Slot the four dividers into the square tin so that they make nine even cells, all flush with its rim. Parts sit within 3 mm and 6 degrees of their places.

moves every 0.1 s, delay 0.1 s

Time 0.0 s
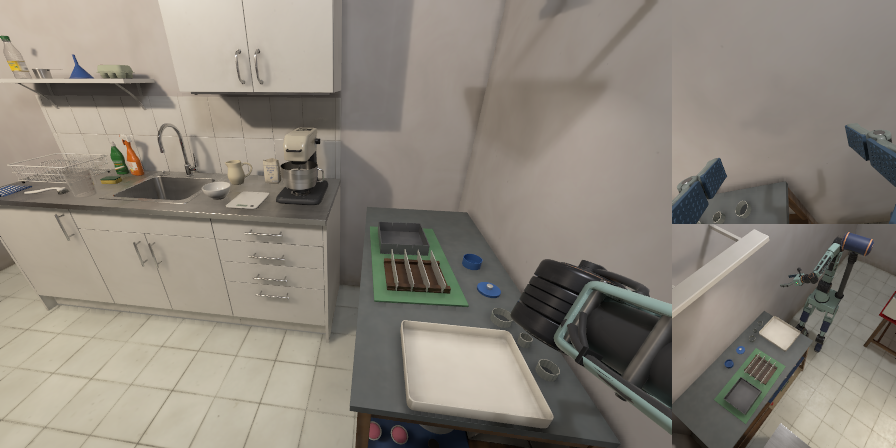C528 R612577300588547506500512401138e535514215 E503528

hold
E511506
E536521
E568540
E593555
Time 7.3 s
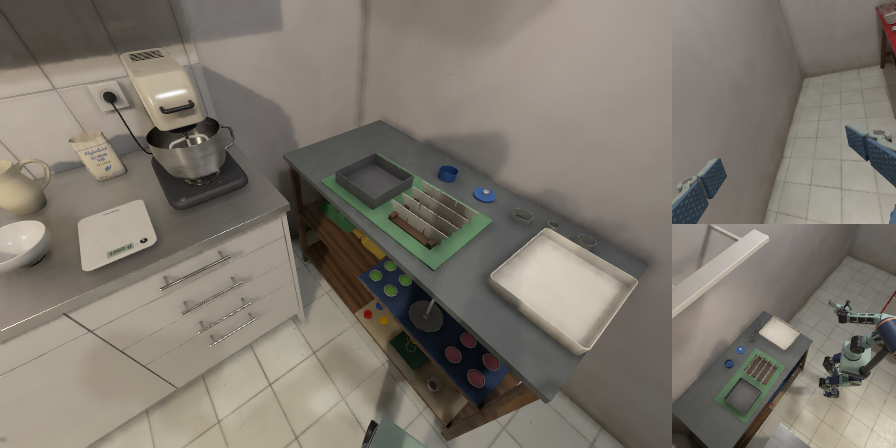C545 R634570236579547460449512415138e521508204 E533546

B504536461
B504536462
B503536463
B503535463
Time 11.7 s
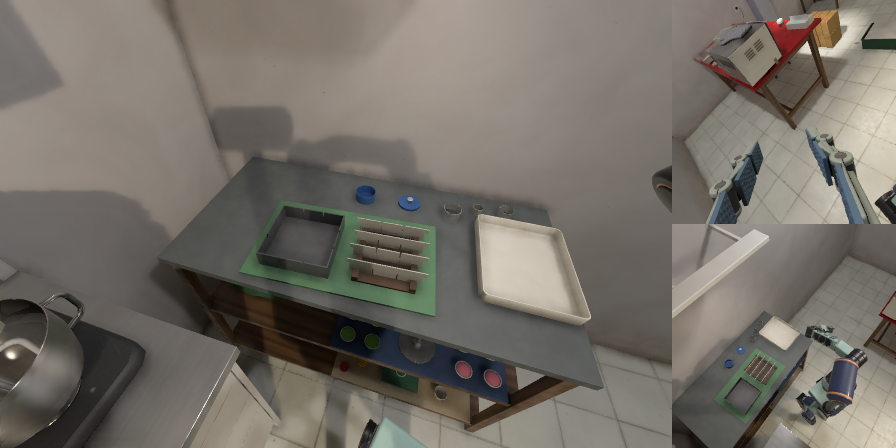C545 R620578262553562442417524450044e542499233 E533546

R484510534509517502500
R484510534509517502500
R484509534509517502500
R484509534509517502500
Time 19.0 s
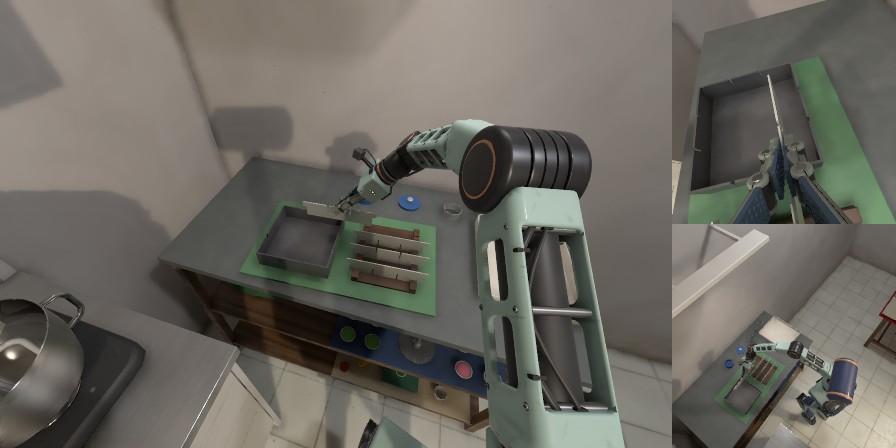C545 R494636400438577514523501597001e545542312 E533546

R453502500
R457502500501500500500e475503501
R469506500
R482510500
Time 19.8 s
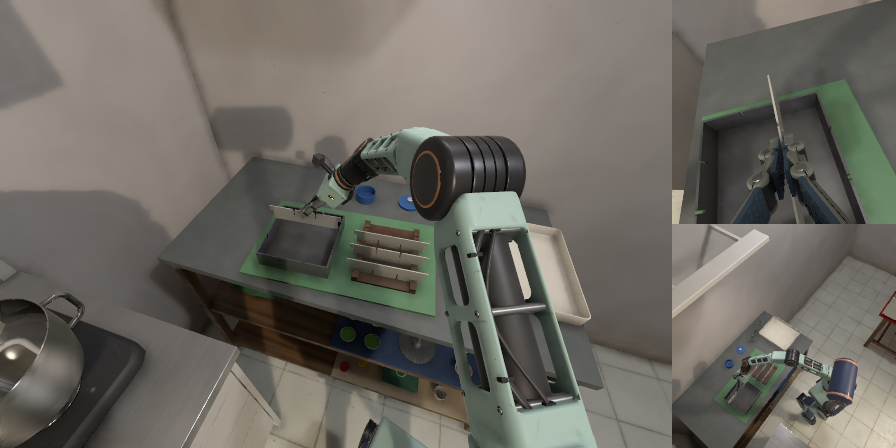C545 R475640400438577515523500597001e535545313 E533546

hold
R501505499
R502510499
R501513500
R500514500
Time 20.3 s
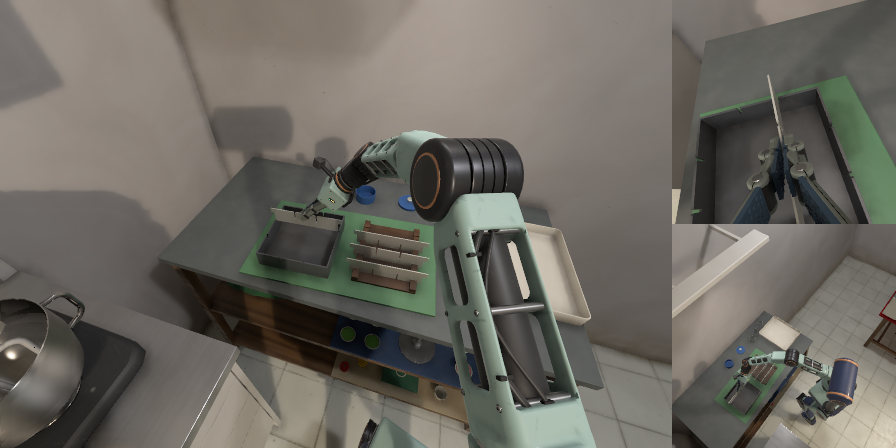C545 R475644399438577515523500597001e535547314 E533546

R500515500
R501515500
R501513500
R500512500
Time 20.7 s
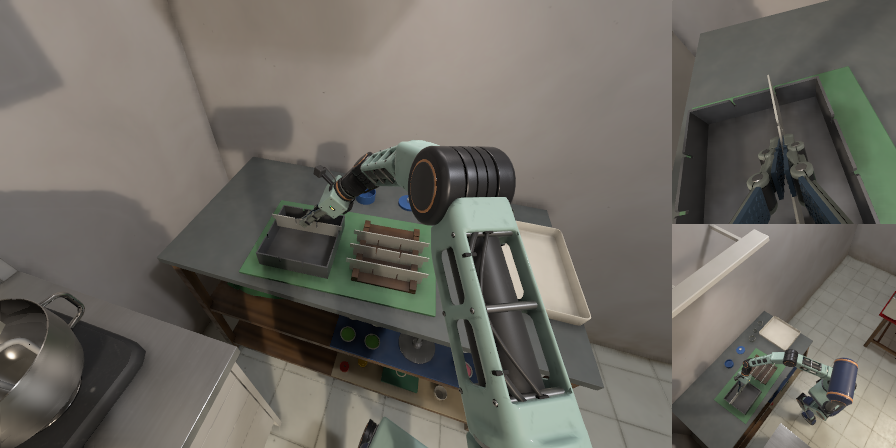C545 R475650399438577515523500597001e536550316 E533546

R500513500
R500512500
R500507500
hold
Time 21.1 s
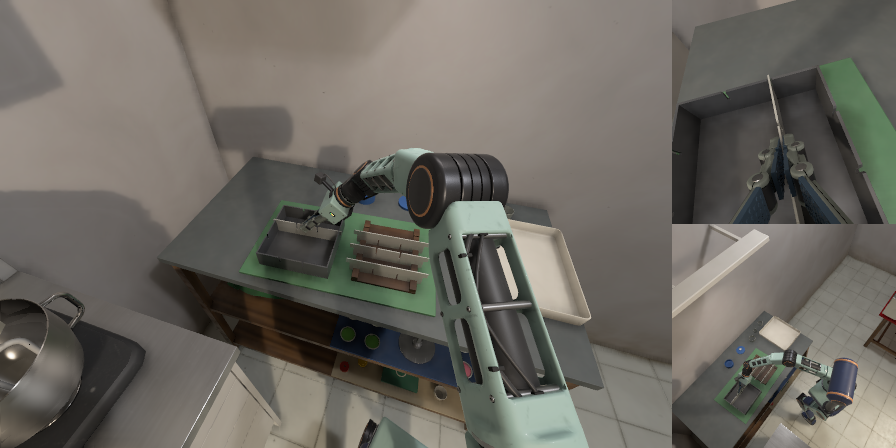C545 R475655399438577515523500597002e536553317 E533546

hold
R500501499499500499525
hold
R499501500500500500500
hold
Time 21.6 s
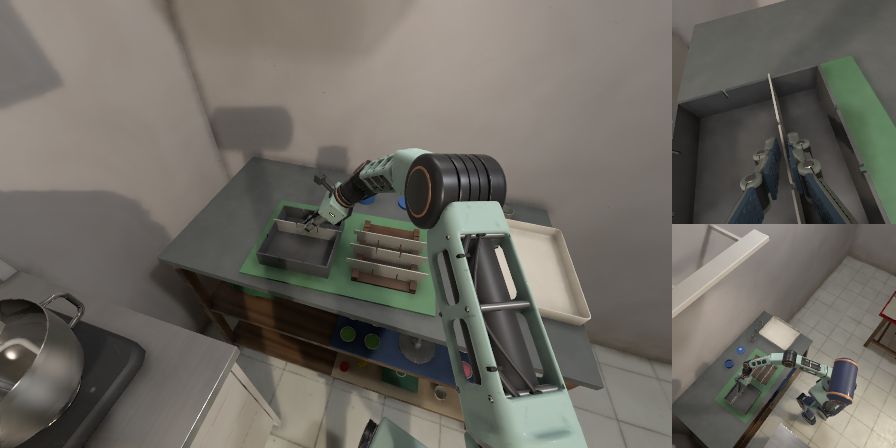C545 R475655399438577514523500597026e535553317 E533546

hold
R500499500
hold
hold
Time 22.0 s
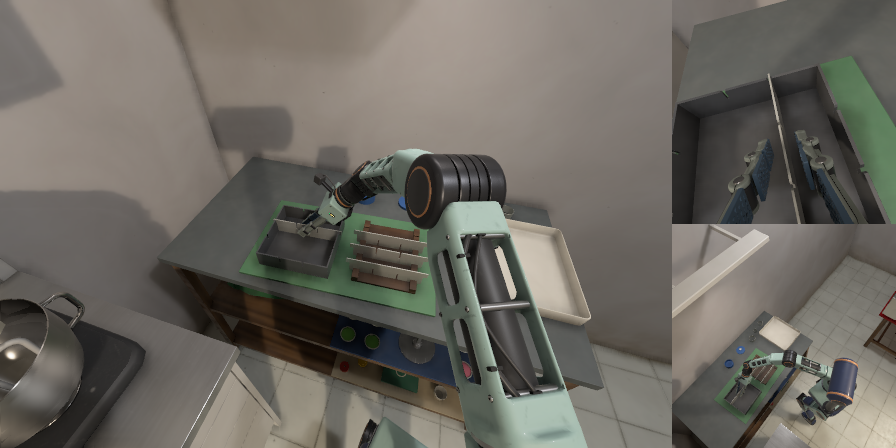C545 R475655399438577515523500597031e535553317 E533546

hold
R500487500
R502473500
R509465496
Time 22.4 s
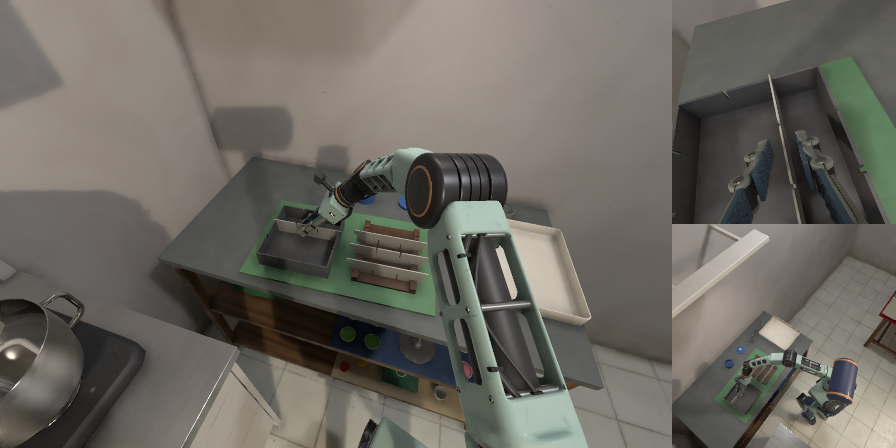C546 R475651399438577515523500597031e535549316 E533546

R518466492
R531477488
R541491484
R545499482499500499500
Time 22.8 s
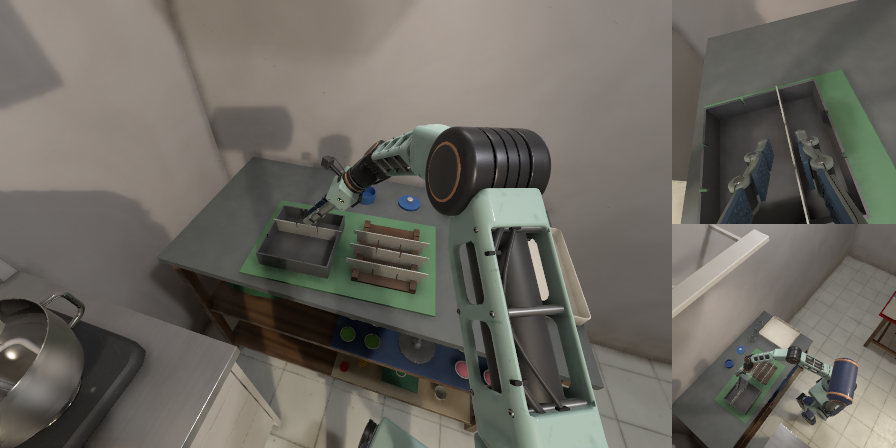C545 R483640396438577515524500597031e540541311 E533546

R545500481
R545500481
R546500482
R546499481
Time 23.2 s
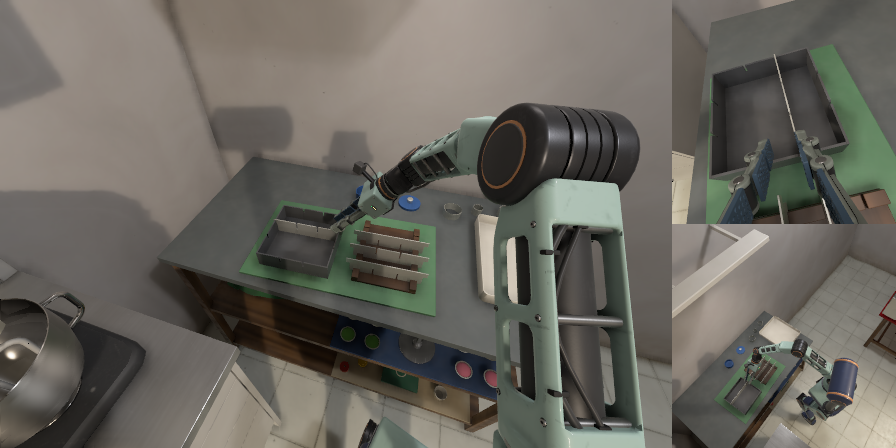C545 R506639387439578515524500597031e553533305 E533546

R545499481499500499500
R544499482
R545501482
R544500482499499499500
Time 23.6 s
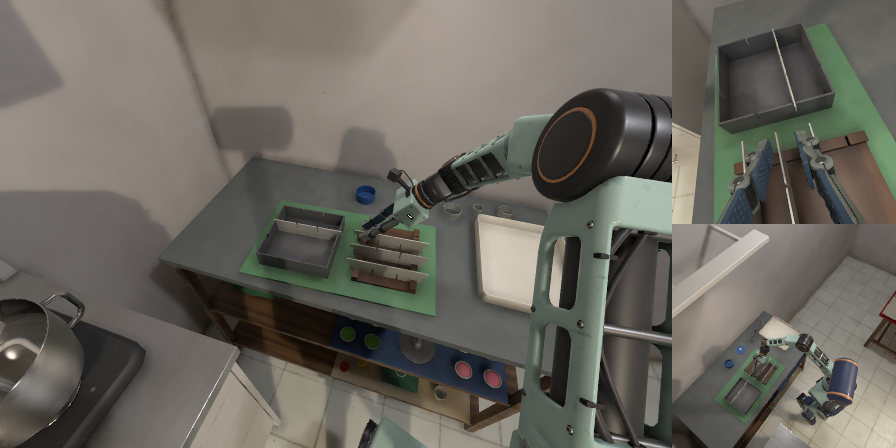C545 R523639380439578515524500597031e560529301 E533546

R541500483
R529506488
R517510493
R507508497
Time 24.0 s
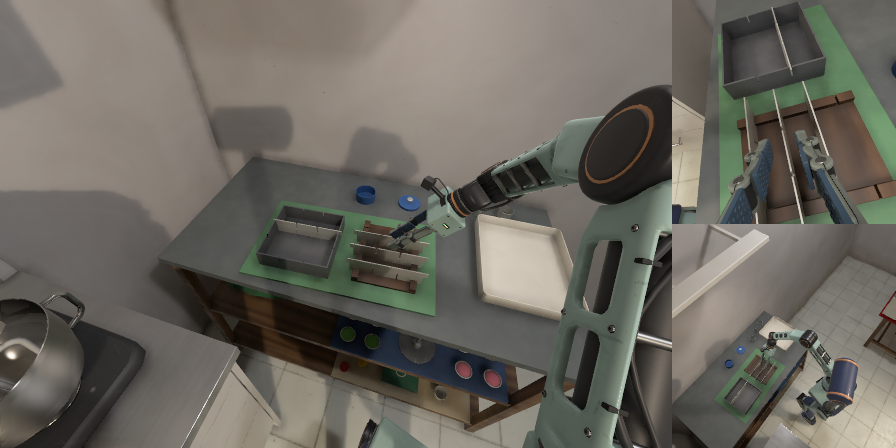C545 R541640373440579514524500597031e567529298 E533546

R502503499
hold
hold
R495509502
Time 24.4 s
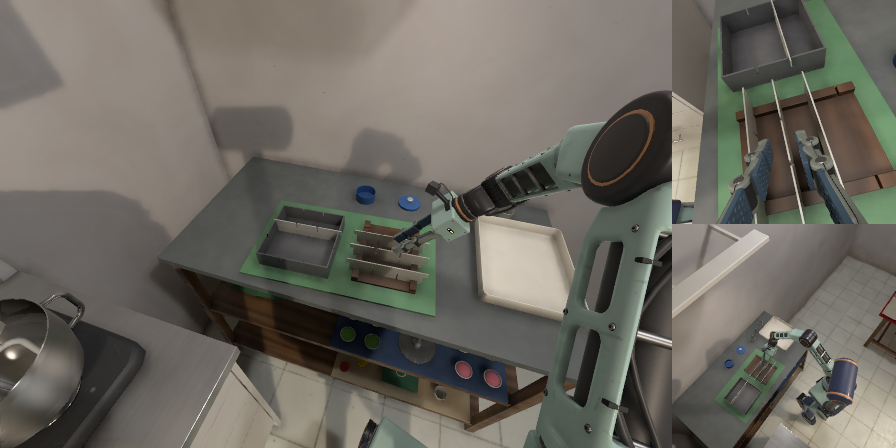C545 R542642372440579514523501597031e568529298 E533546

R490518503
R488522503
R489521502
R490517502
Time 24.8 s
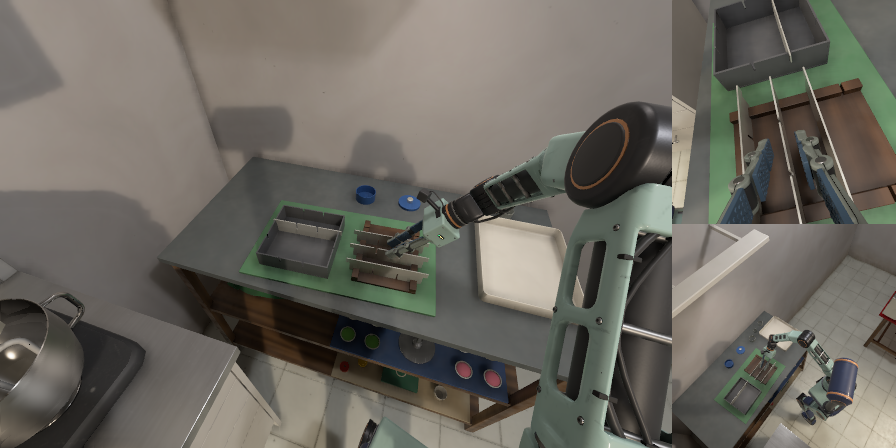C545 R538649373440579514523501597031e568533301 E533546

R492513502
hold
R499502500
hold
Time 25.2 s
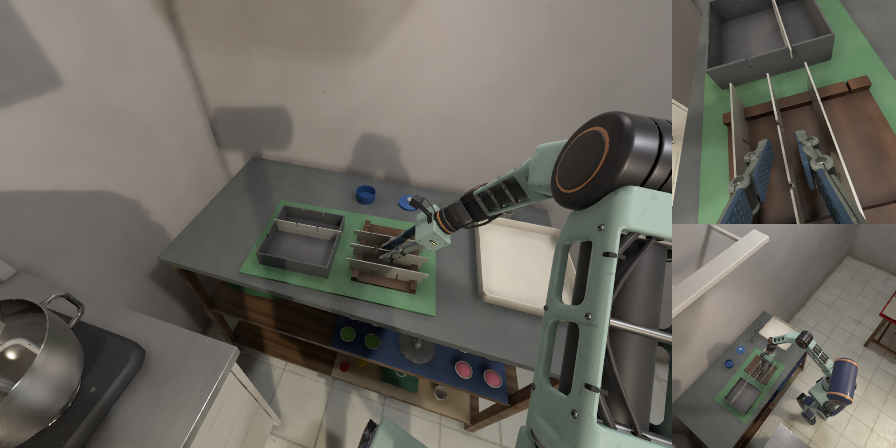C545 R536654374440579514523501597031e567536304 E533546

R500500500
R500500500500500500469
hold
hold
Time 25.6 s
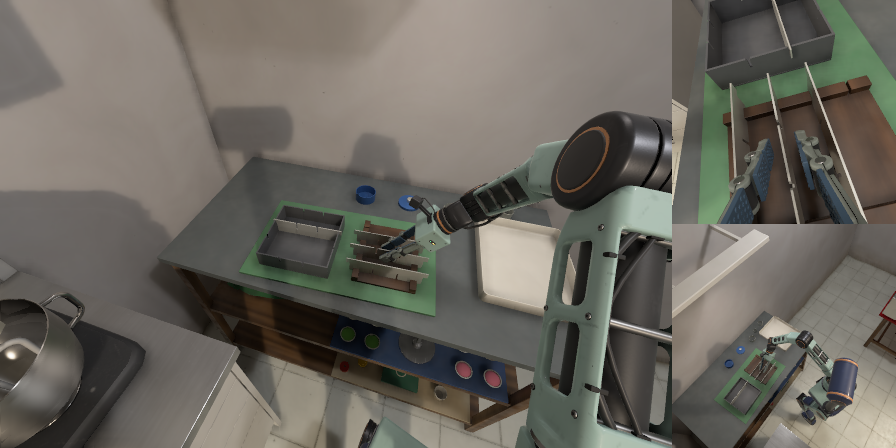C545 R536654374440579514523501597022e567536304 E533546

hold
hold
hold
hold
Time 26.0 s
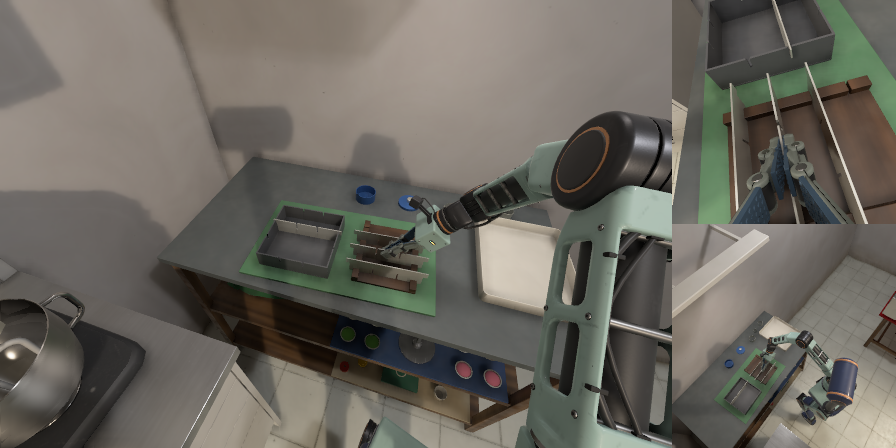C545 R536654374440579514523501597002e567536304 E533546

hold
R501486500
R500471500
R495460500
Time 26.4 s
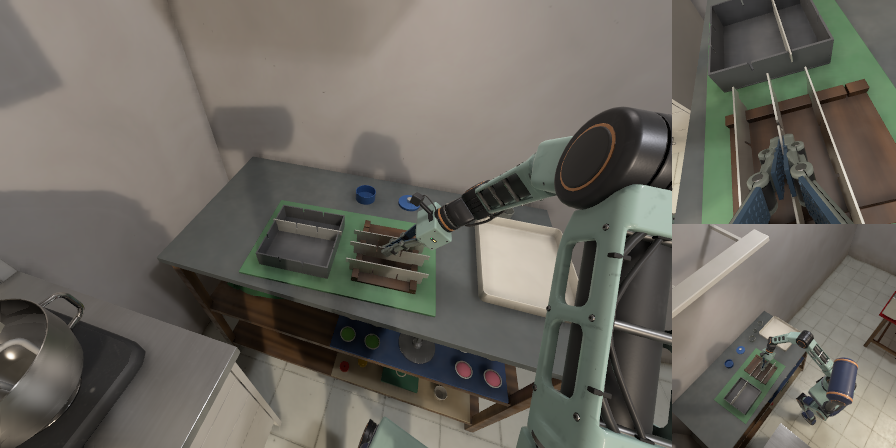C545 R536648374440579514524500597001e566532301 E533546

R487459502500500500500
R470471505
R454488507
R447499508
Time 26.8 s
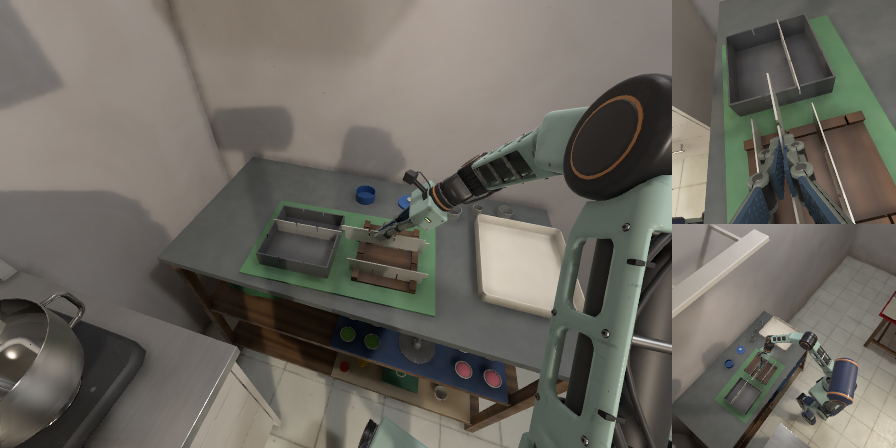C545 R526636375440579514524500597001e561526297 E533546

R447501508
R447502508
R446502509
R446502508
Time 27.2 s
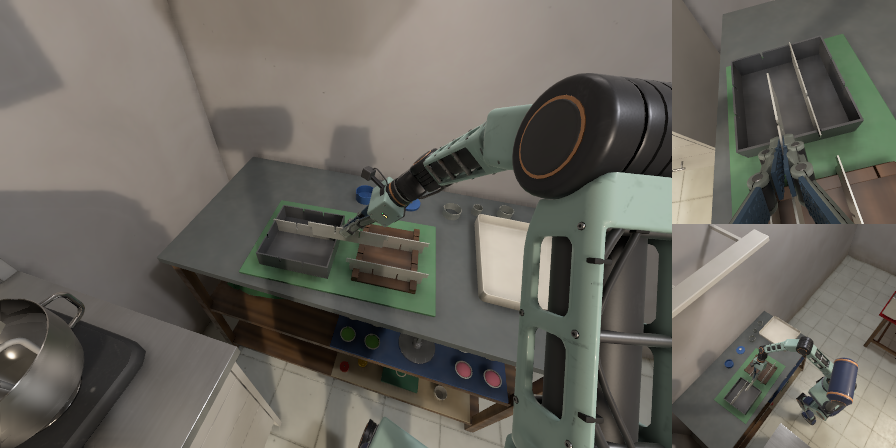C545 R500636379440579514523501597001e549527300 E533546

R447501508
R448501508501500500500e471507506
R451502508
R464507505
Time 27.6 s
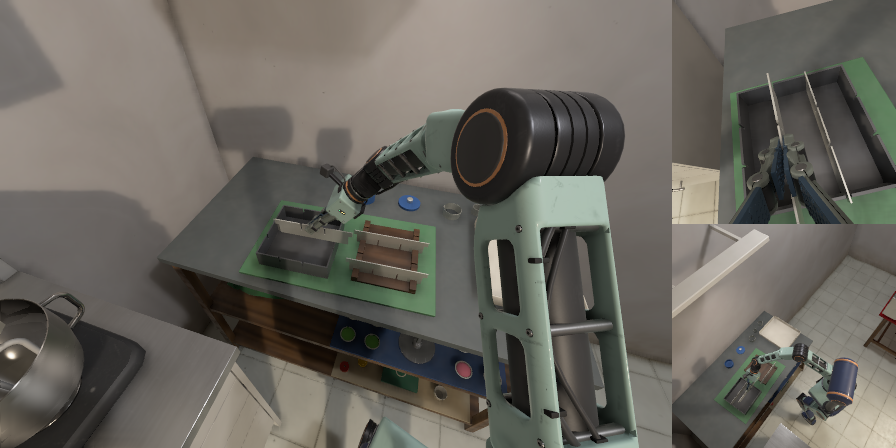C545 R477637382441579514523500597001e537531303 E533546

R479510503
R492507501
R498502500
hold
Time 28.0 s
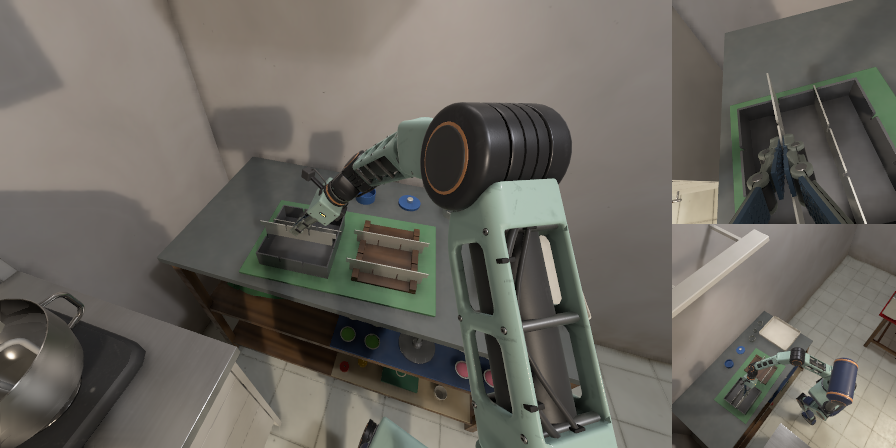C545 R471640383440579514523500597001e534533305 E533546

hold
R501505500
R501510500
R501514500
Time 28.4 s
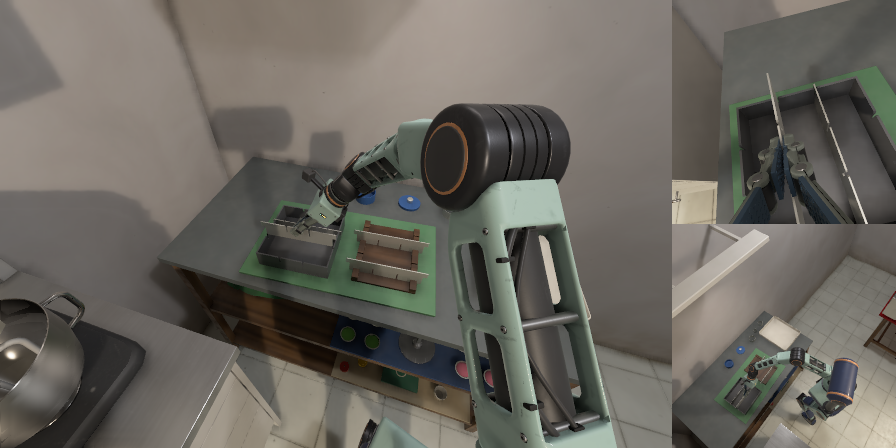C545 R471642383440579514523500597001e534533305 E533546

R500515500
R500515500
R500515500
R500513500
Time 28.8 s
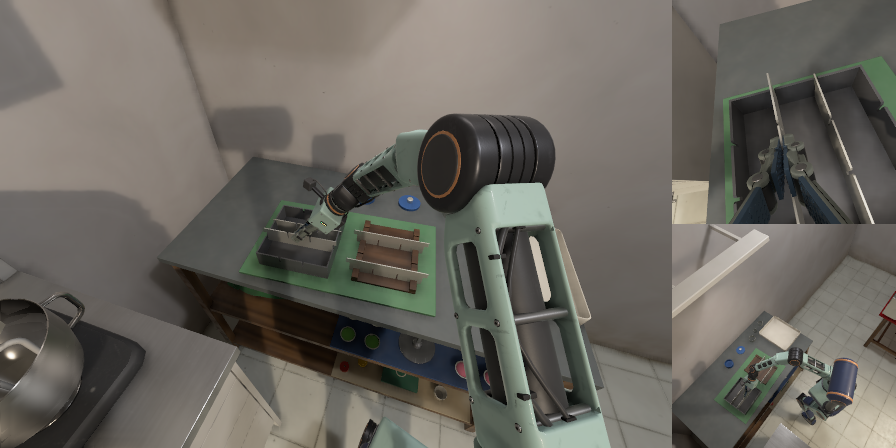C545 R471649383440579514523500597001e535538309 E533546

R500513500
R500512500
R501511500
R501507500
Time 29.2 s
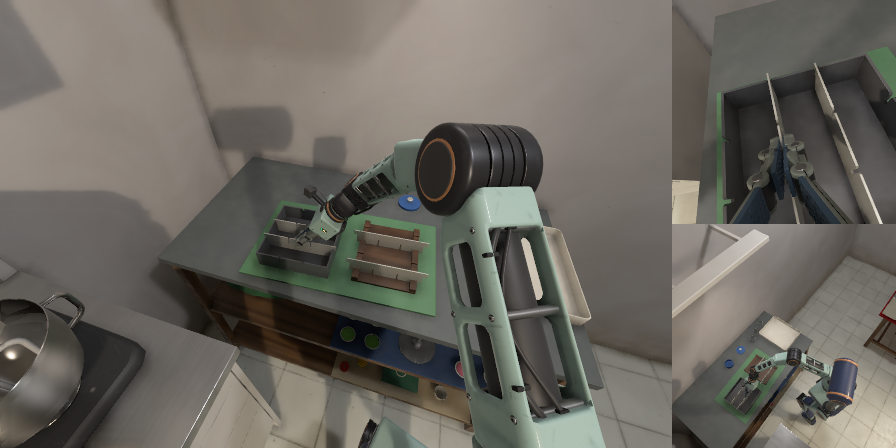C545 R471655383440579514523500597001e535541311 E533546

R500502500
hold
hold
R500501500500500500525
hold
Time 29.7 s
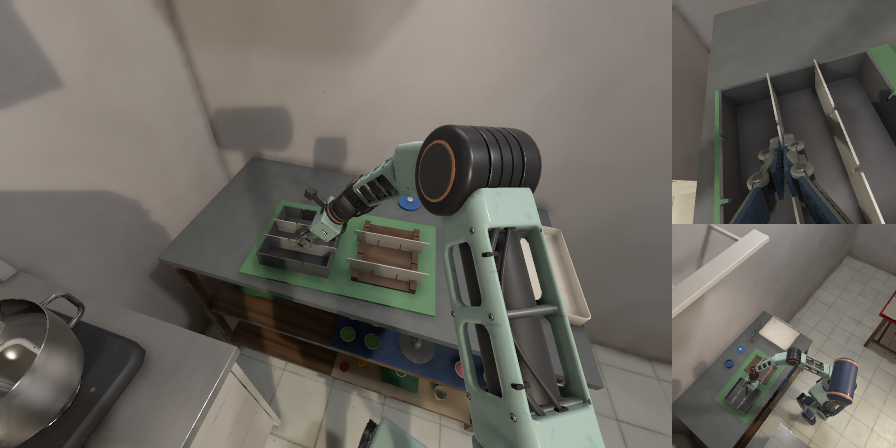C545 R471655383440579514523500597004e536541311 E533546

R500501500
hold
hold
hold
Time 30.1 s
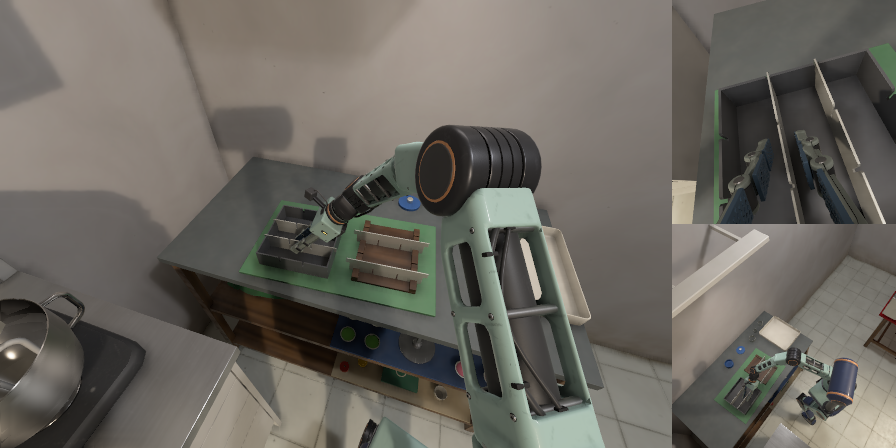C545 R471655383440579514523500597031e536541311 E533546

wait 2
R500486500
R501472500
R510464500
R522466500
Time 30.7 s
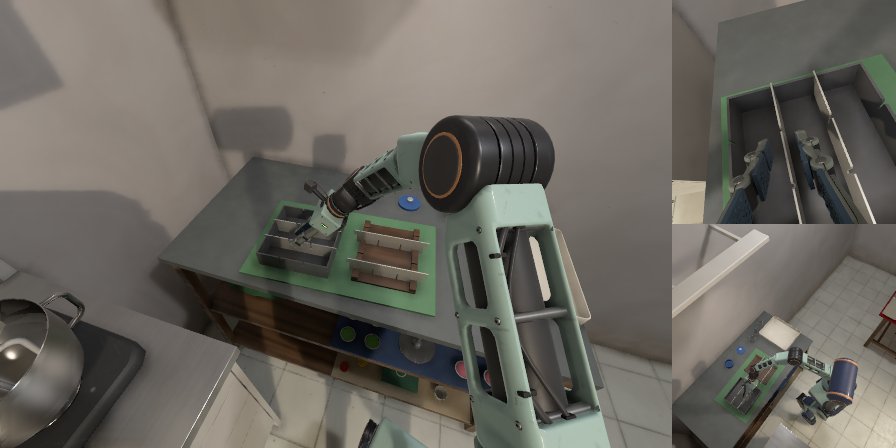C545 R473645383440579515524500597031e536535307 E533546

R536479501
R545492502
R550500502
R551500501
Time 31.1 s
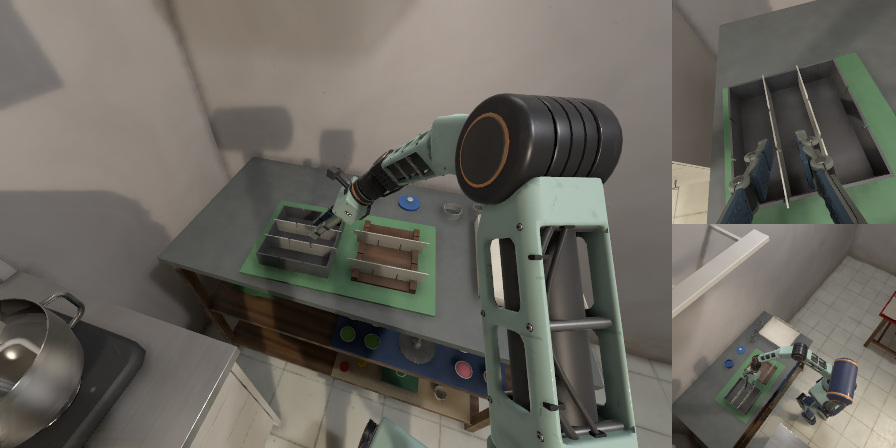C546 R491640384440579515524500597031e544531304 E533546

R551500501
R550500502499500501500
R550500502
R550500501
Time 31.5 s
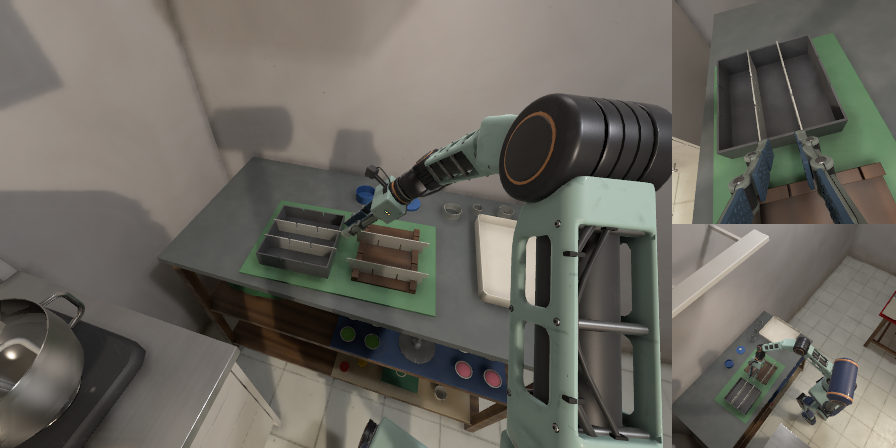C546 R513639384439578514524501597031e555532304 E533546

R550499501
R550500502500500500500
R549500502
R545501501
